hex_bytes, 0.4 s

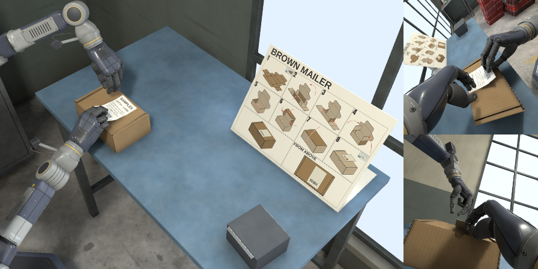R -305 961 944, 38 36 85, 39 -90 21, 0, tips 14 42 123, 23 52 125, 6 53 124, -10 43 56, -22 42 51. L -293 930 1028, -3 100 2, -75 -4 66, 11, tips 15 -34 124, 24 -60 125, 7 -59 125, -10 -41 66, -21 -39 59. Base. Camera 1864, 0 75 67, 100 0 0

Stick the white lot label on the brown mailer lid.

7FD8007FD800800800FFF8008008008008008008008008008008008008008008008EF5EB8FA800800800E41800800800800800800800800800800800800800800800800800800
